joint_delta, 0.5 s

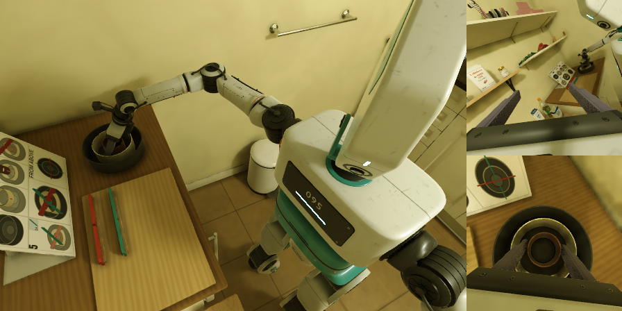R joints 68 85 -73 77 -106 61 35, 481 -685 41, 37 -29 -89, -62 -78 0, 88. L joints 8 58 71 119 -49 90 -33, 286 340 444, 62 -78 -7, -73 -54 -42, 128. Torso joints 378. Base. Camera 474 151 845, -36 -52 -77, -85 53 3

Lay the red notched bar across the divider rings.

R541504541511493580484500 B500500500
